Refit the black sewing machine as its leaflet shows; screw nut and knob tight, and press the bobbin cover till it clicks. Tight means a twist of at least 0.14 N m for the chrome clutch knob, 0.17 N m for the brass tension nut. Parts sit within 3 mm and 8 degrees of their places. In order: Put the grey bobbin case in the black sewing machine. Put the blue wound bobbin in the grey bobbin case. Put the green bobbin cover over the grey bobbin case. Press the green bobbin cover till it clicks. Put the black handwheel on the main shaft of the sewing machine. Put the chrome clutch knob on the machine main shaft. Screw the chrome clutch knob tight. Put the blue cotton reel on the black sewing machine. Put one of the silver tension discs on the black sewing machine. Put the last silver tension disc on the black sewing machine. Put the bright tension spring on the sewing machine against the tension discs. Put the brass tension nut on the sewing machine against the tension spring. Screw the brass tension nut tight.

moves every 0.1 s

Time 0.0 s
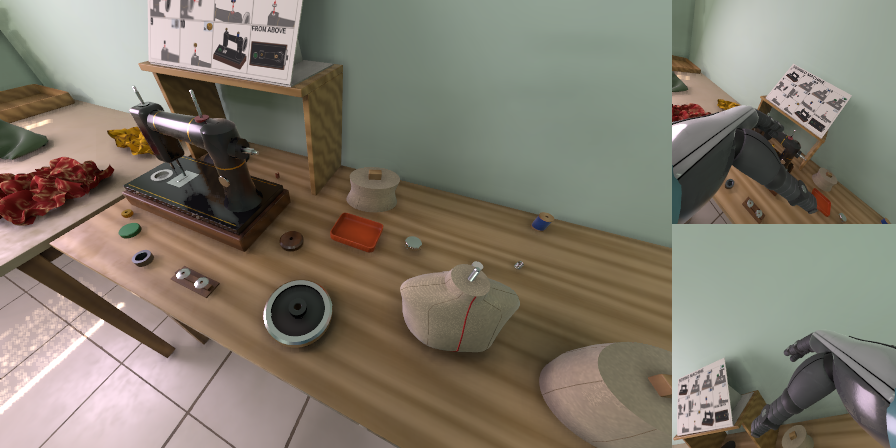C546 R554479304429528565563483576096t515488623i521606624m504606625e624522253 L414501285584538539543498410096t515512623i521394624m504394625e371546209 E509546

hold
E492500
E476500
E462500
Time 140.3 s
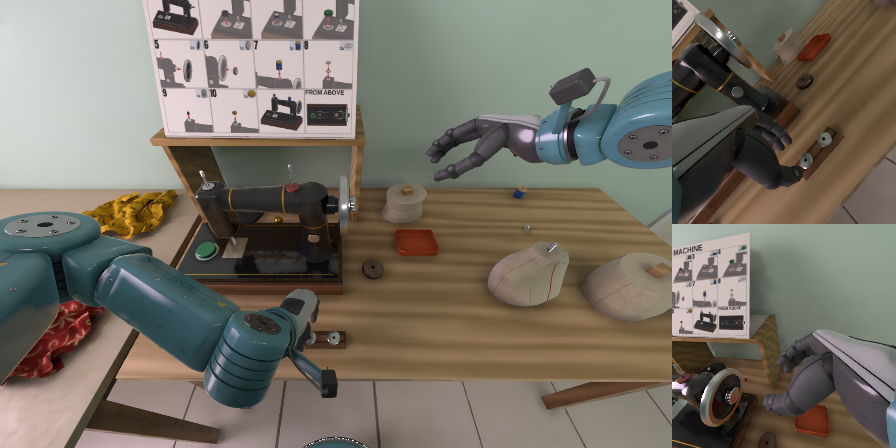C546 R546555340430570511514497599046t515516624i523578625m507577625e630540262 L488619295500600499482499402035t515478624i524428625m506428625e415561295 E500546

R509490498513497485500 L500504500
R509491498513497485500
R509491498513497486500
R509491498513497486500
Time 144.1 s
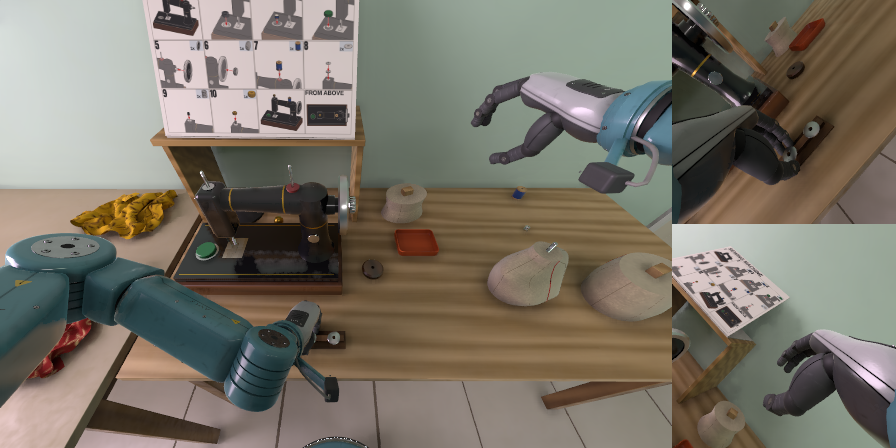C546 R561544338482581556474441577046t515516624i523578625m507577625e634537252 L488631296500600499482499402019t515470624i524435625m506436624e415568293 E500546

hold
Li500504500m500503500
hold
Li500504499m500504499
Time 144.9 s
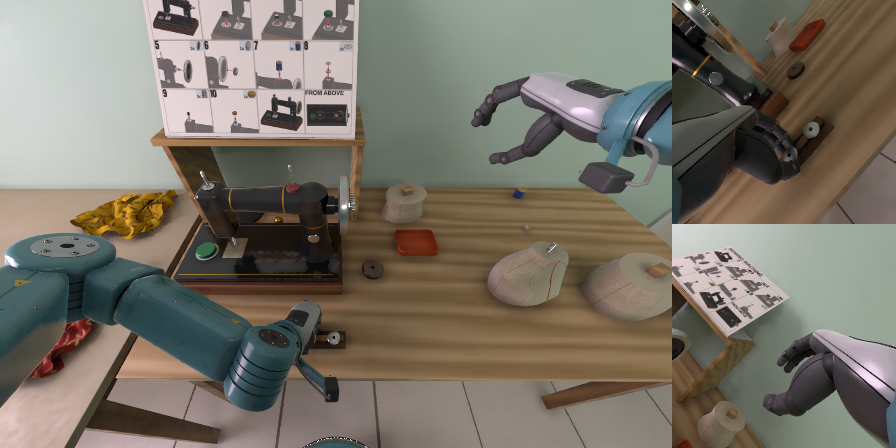C546 R561544338482581556474441577046t515516624i523578625m507577625e634537252 L488630296500600499482499402019t515470624i524435625m506437625e415568293 E500546

L499473502e500483507
L497465506501501500500t500498499i499501499e494478505
L492463511502501500500m500501500e487475502
L486461519503501499500t500499500i500501500e477470498
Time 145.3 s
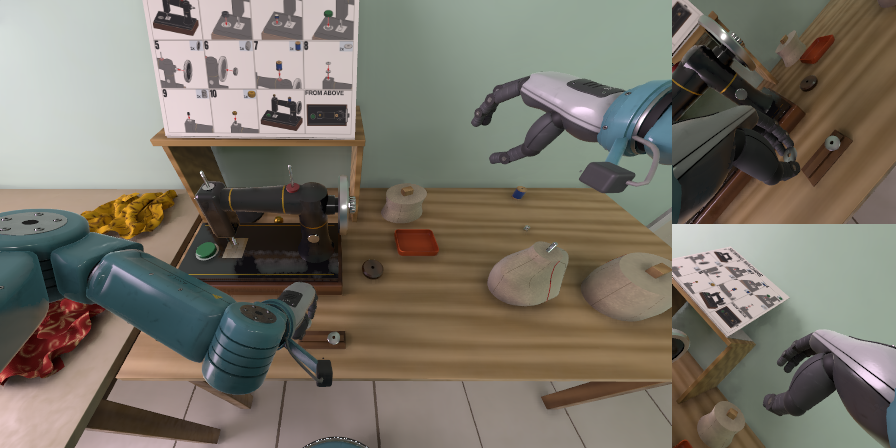C546 R561543338482581556474441577046t515516624i523578625m507577625e634537252 L486615299500600501481501402020t515471624i524435625m506437625e412559295 E500546

L480460527504502499500t501496499i500502500e469467492
L477459531504502499500t501494499i500503500m500503499e465466486
L477458530505502499500m500502499e464469482
L477458528506502498500t500496499e468472479
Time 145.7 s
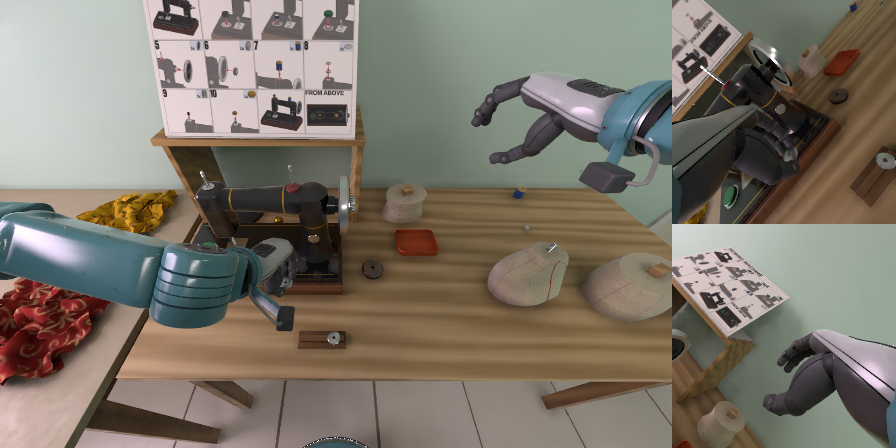C546 R561543338482581556474441577046t515516624i523578625m507577625e634537252 L477598312502600508479508403018t515470624i524435626m506437625e399546290 E500546

L477459526507503498500t500498499e468475476
L478464522507502498500i500502499
L481469518506501498500t500499500m500501500
L484474514506501498500t501498500
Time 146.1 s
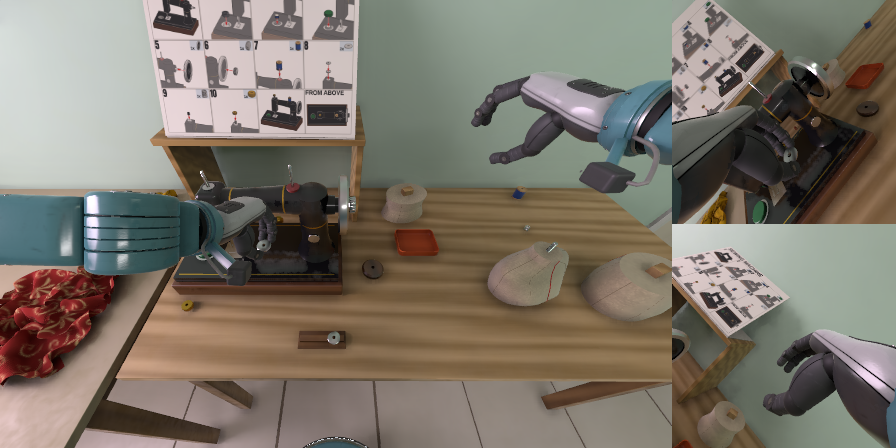C546 R561543338482581556474441577046t515516624i523578625m507577625e634537252 L468583321506598517476518405020t515471624i524436625m506437625e387538280 E500546

L485476512506502498500t501495499m500502499
L485476511507502498500t501494499
L485476511507501498500t500495499
L484476510507501498500i499502500m500501500
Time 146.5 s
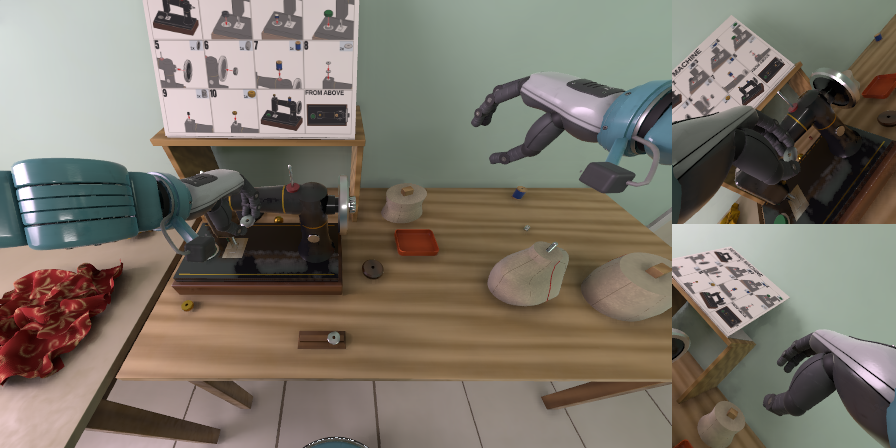C546 R561543338482581556474441577046t515516624i523578625m507577625e634537252 L462573326509596526475528407019t515470624i524435625m506438625e381535272 E500546

L483475510508501498500t500497500
L480470512510501498500
L476464515512501497500
L473459516513502496500t501498499i500501499
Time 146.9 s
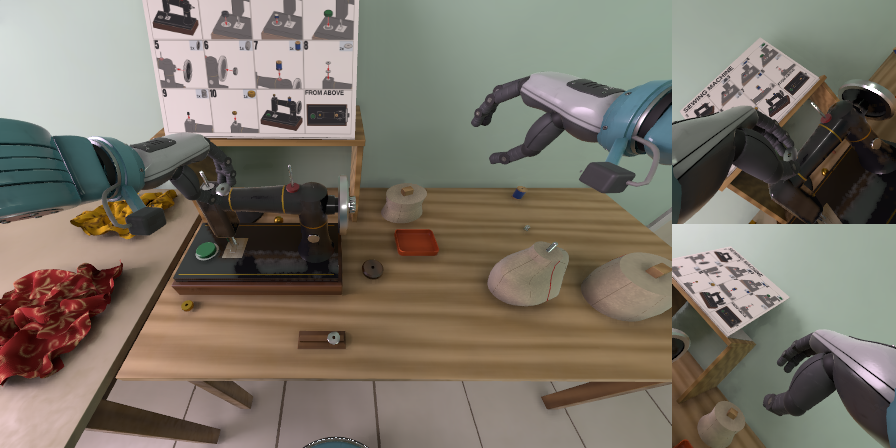C546 R561543338482581556474441577046t515516624i523578625m507577625e634537252 L453559332513591540474542413019t515471625i524436626m506437625e375535262 E500546

L472458517514502496500e486497469
L474462515513502497500t500499500i500501500m500501500
L479469513511501497500t500499500
L487482508507500498500t500496499i500502500m500501499
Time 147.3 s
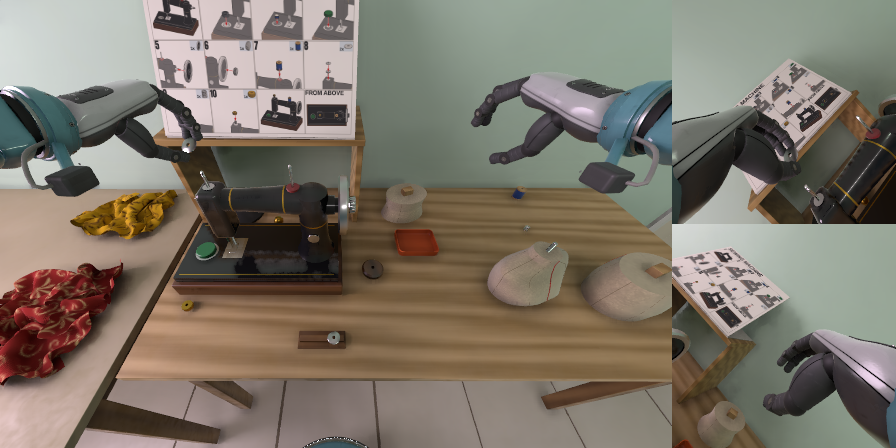C546 R561544338482581556474441577046t515516624i523578625m507577625e634537252 L443544338518582555475558422020t516471625i524435626m506438626e370534252 E500546

L495493503t500497499
hold
Lt500499500
Li499501500
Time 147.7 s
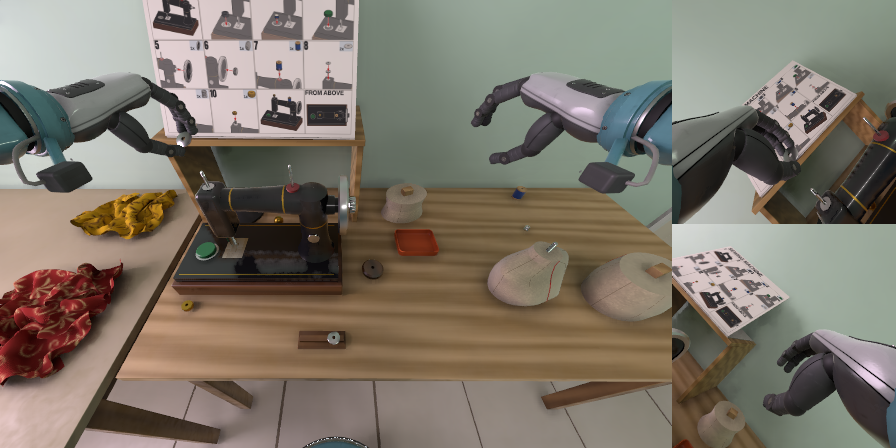C546 R561544338482581556474441577046t515516624i523578625m507577625e634537252 L443544338518581556475559423020t516471624i524436626m506438625e370534250 E500546

hold
hold
L501501500
Lm500500501
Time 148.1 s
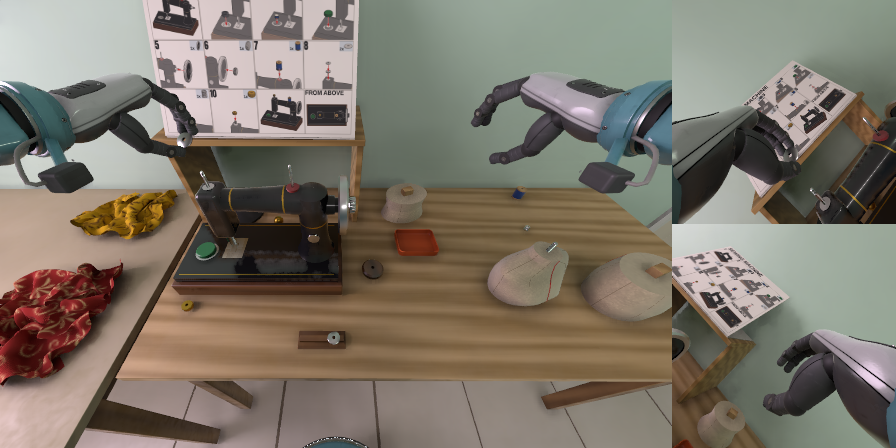C546 R561544338482581556474441577046t515516624i523578625m507577625e634537252 L443544338518581556475559423020t516472625i523435626m506438625e370534251 E500546

hold
hold
B501498500
Lm500500499 B503490500
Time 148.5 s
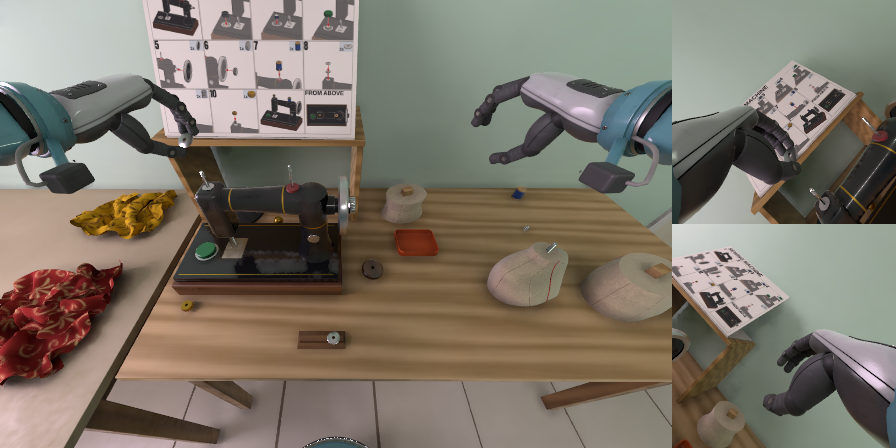C546 R561543338482581556474441577046t515516624i523578625m507577625e634537252 L443544338518581556475559423020t516471625i523435626m506437626e370534251 E500546

B507479500
Lt500499500 B511468500
B514458500
B516450500
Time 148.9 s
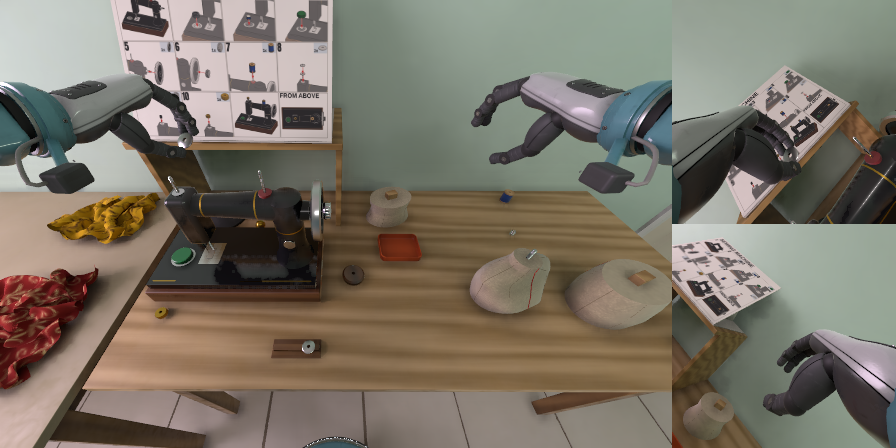C546 R561543338482581556474441577046t515516624i523578625m507577625e632537251 L443544338518581556475559423020t515472625i523435626m506437625e367534250 E500546

B518444500
B520440500
B520438500
B520438500
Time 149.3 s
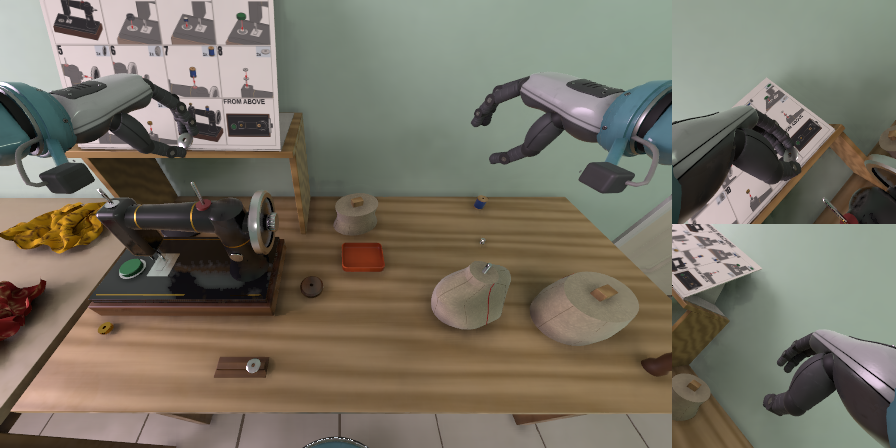C546 R561544338482581556474441577046t515516624i523578625m507577625e630537251 L443544338518581556475559423020t515472625i523435626m506437625e366534249 E500546

B519441500
B518445500
B516452500
B513460500
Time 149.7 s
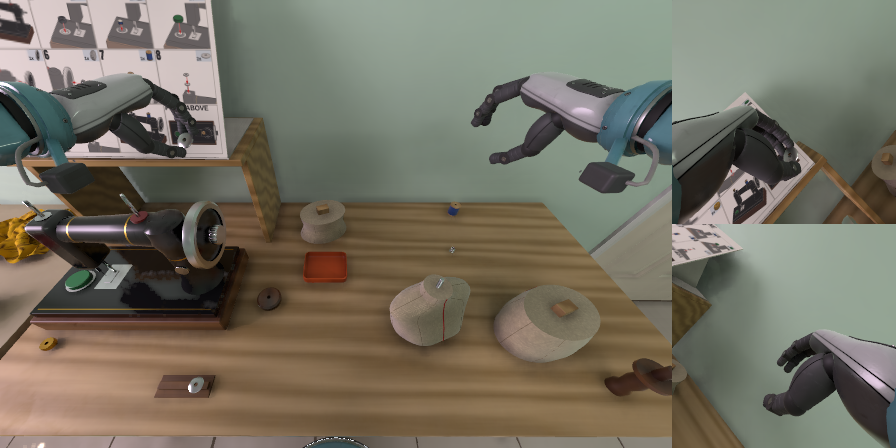C546 R561544338482581556475441577046t515516624i523578625m507577625e631537251 L443544338518581556475558423020t515472625i523435626m506437625e367534250 E500546

B510469499
B507480500
B503491500
hold
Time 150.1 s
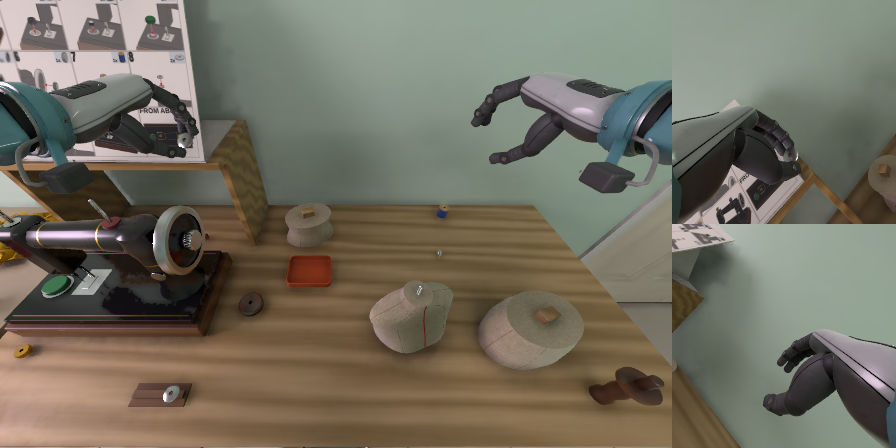C546 R561544338482581556474441577046t515516624i523578625m507577625e634537252 L443544338518581556475558423020t515472625i523435626m506437625e370534250 E500546

L498500499500501500500
hold
hold
hold
hold
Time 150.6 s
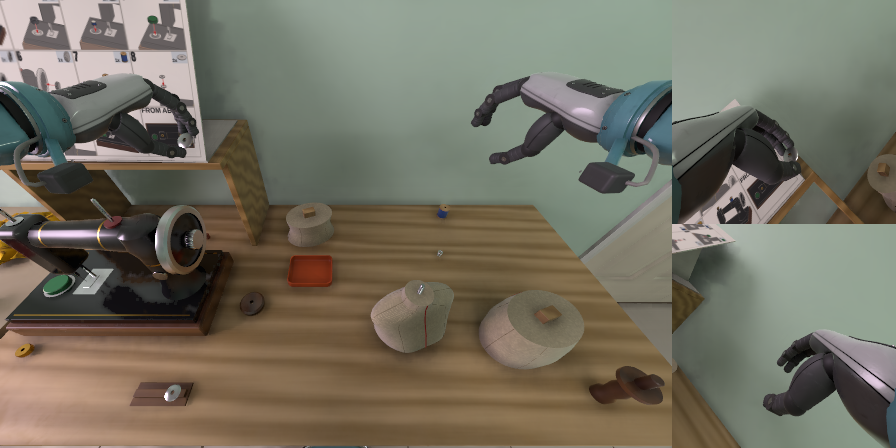C546 R561544338482581556474441577046t515516624i523578625m507577625e634537252 L443544338518581555474558423020t515472625i523435626m506437625e370534251 E500546

R505512511496505501500m500499500
R511525523492510502500t501505500i500497500m500497499
R514535532490513503500t500502500i500498500m500498500
R516538535489514504500t500504500i500498500m500498500
